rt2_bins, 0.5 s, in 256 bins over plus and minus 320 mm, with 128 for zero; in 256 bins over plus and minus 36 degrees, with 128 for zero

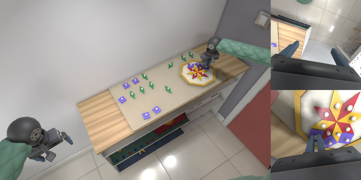R 726 -671 48, -1 -3 -100, 47 88 -3, 11. L 626 395 324, 0 0 -100, 0 100 0, 110. Base. Camera 264 186 990, 51 -26 -82, -55 -83 -8

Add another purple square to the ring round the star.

0 128 129 126 130 128 128 255 128 128 128 128 128 128 0 128 128 128
